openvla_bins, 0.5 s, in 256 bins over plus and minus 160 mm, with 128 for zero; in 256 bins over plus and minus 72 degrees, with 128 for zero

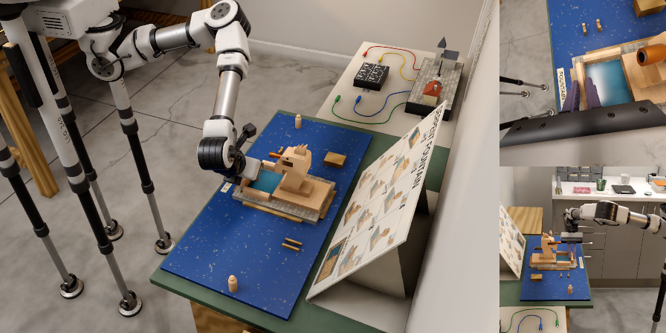R 1 14 1144, 32 18 93, 90 25 -36, 13. Base. Camera 807, -5 -75 -66

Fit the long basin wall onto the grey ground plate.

128 131 131 128 128 128 60 128 128 128
